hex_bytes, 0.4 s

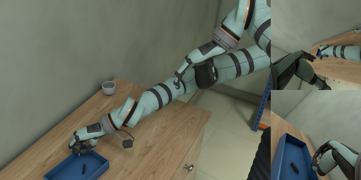R -173 660 583, -43 90 -10, -88 -44 -20, 0, tips 15 33 90, 17 42 92, 6 37 54. L 152 418 609, 0 100 0, 98 0 22, 81, tips 13 10 103, 18 -89 104, 3 -90 105. Camera 719, 0 59 81, 100 0 0

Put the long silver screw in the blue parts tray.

7FD77292D800800800FFF7FC7F4805800800800800800800800800800800800800000800800800800800800800800800
